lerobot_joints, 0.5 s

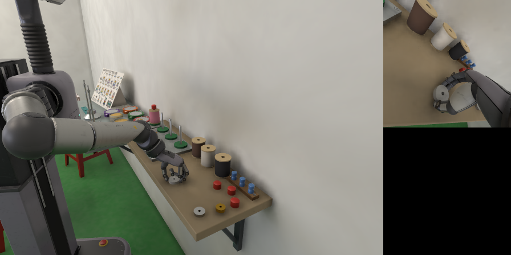R joints 100 65 63 123 -135 -60 79, 479 -177 12, 0 0 -100, 100 -7 0, 33, tips 13 15 104, 20 60 105, 5 61 105, -8 34 55. Torso joints 756. Base. Camera 491 -835 462, 7 92 -38, 100 -7 -1
{"j1.pos": 100.2, "j2.pos": 64.9, "j3.pos": 62.5, "j4.pos": 123.3, "j5.pos": -134.9, "j6.pos": -59.9, "j7.pos": 78.7, "grip.pos": 41, "thumb_x.pos": 12.8, "thumb_y.pos": 15.3, "thumb_z.pos": 104.2, "index_x.pos": 20.3, "index_y.pos": 60.5, "index_z.pos": 105.4, "middle_x.pos": 5.0, "middle_y.pos": 61.3, "middle_z.pos": 105.3, "ring_x.pos": -8.1, "ring_y.pos": 33.7, "ring_z.pos": 55.0, "t1.pos": 755.5, "forward.pos": 0.0, "left.pos": 0.0, "turn_left.pos": 0.0}

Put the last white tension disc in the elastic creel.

{"j1.pos": 101.8, "j2.pos": 65.4, "j3.pos": 63.1, "j4.pos": 124.0, "j5.pos": -132.8, "j6.pos": -61.0, "j7.pos": 77.5, "grip.pos": 19, "thumb_x.pos": 13.6, "thumb_y.pos": 30.3, "thumb_z.pos": 101.3, "index_x.pos": 19.4, "index_y.pos": 53.1, "index_z.pos": 103.6, "middle_x.pos": 5.2, "middle_y.pos": 54.4, "middle_z.pos": 103.3, "ring_x.pos": -8.1, "ring_y.pos": 33.7, "ring_z.pos": 52.0, "t1.pos": 755.5, "forward.pos": -0.1, "left.pos": -0.1, "turn_left.pos": 0.0}
